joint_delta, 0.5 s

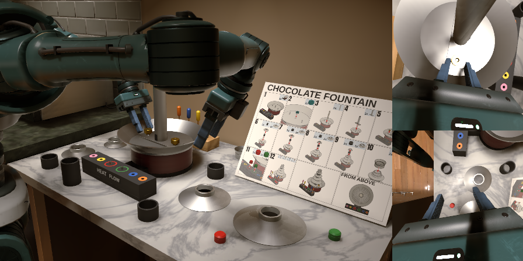R joints 103 66 -107 101 -61 83 -88, 404 -276 211, -21 36 -91, 87 49 -1, 70. L joints 93 50 -115 104 -73 39 -38, 464 135 109, 11 -53 -84, -98 -20 0, 33. Torso joints 505. Base. Camera -63 -882 487, 55 77 -32, 81 -58 1

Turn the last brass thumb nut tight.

R501499501500501501502500 L489486516471518514478499 B500500500
